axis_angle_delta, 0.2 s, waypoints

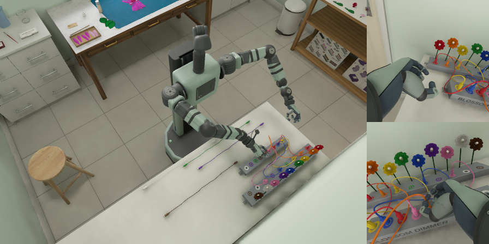R 604 142 68, 41 77 -49, 86 -50 -7, 0, tips 14 30 90, 16 44 92, 5 37 56, -8 35 50. L 545 404 99, 44 -75 -50, -86 -51 1, 12, tips 14 -22 91, 14 -57 92, 6 -36 62, -9 -34 55. Base. Camera 856 -630 1570, -43 27 -86, 57 82 -3

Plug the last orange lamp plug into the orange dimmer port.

right position: -0.2 0.0 -0.2; rotation: -0.70 0.67 0.26 0.1; thumb: 0.1 0.4 -0.2; index: 0.1 -0.4 -0.2; middle: 0.0 0.0 0.0; ring: 0.0 0.0 0.0
left gripper: 1.3; thumb: 0.0 0.0 0.0; index: 0.0 0.0 0.0; middle: 0.0 0.0 0.0; ring: 0.0 0.0 0.0
base: 0.0 0.0 0.0
